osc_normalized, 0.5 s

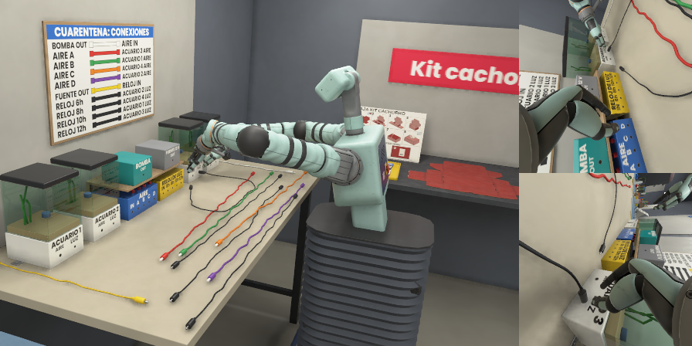R 721 -164 887, 66 -3 -75, 5 100 0, 9, tips 12 24 105, 13 55 106, 6 37 62. L 621 197 982, 44 26 -86, -51 86 -1, 8, tips 13 -25 104, 13 -55 106, 5 -37 63. Base. Camera -112 1672 1501, 29 -91 -30, -94 -32 7

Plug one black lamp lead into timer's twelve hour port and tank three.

[-0.015, 0.252, 0.040, 0.028, 0.127, -0.371, 0.77, 0.000, 0.000, 0.000, 0.000, 0.000, 0.000, 0.000, 0.000, 0.000, -0.242, 0.481, 0.068, -0.065, 0.091, 0.287, 0.79, 0.000, 0.000, 0.000, 0.000, 0.000, 0.000, 0.000, 0.000, 0.000, 0.000, 0.000, 0.000]
